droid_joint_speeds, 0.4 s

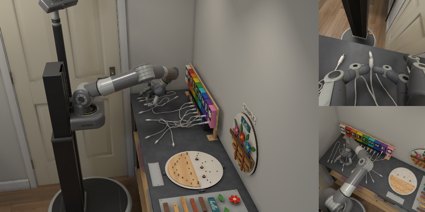R joints 17 66 62 89 -64 104 -81, 462 225 921, -60 -1 -80, -14 98 10, 4, tips 0 -16 158, 30 95 176, 0 11 161, -30 94 176. Torso joints 764. Base. Camera 215 -1890 2144, 13 85 -50, 99 -16 -1

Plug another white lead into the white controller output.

[0.31, 0.03, 0.17, 0.13, 0.41, -0.61, 1.09, 1.00, 0.000, 0.016, -0.014, 0.000, 0.000, 0.000, 0.000, -0.021, -0.022, 0.000, 0.000, 0.000, 0.003, 0.000, 0.000, 0.000]
